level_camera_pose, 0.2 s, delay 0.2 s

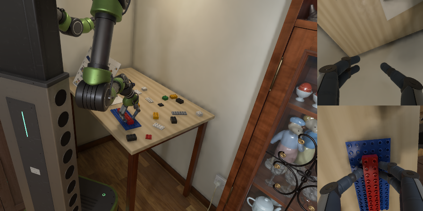R -94 669 1042, -3 100 -1, -84 -4 -54, 31, tips 0 -23 143, 12 26 146, -12 25 146. L -373 418 1662, 10 93 36, -99 13 -7, 44, tips 0 31 145, 12 -30 147, -12 -30 147. Base. Camera 698, 5 48 88, 99 -11 0
R476667510497600499416496446031t500500500i500500500m500500500 L407604665510593536401513493044t500500500i500500500m500500500 B500500500

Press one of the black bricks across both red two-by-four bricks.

R477663510497600499415496447032t500498500i500501500m500501500 L407605665510593536401513492044
